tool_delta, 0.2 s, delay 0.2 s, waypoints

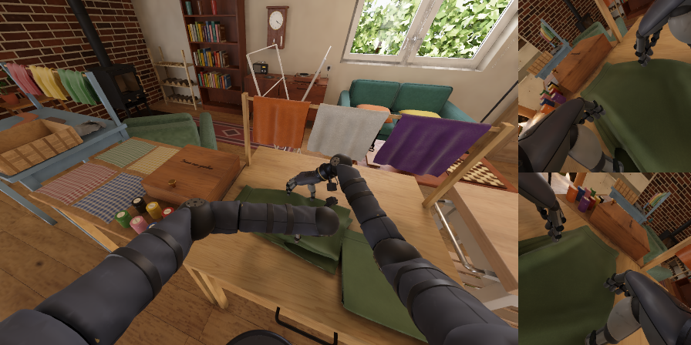R 179 571 497, -2 100 0, -94 -2 33, 86, tips 15 -4 125, 21 97 126, 4 97 125, -13 98 121, -27 96 107. L 93 570 328, -2 100 1, 73 2 -69, 86, tips 15 4 124, 21 -97 125, 4 -97 125, -13 -98 121, -27 -96 107. Base. Head 0 41. Camera 1435, 0 66 75, 100 0 0

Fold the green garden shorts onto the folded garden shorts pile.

R499499506499505495499t500500500i500499500m500500500r500500500l499503499 L533491507500501501499t500501500i500501500m500500500r500500500l500498499
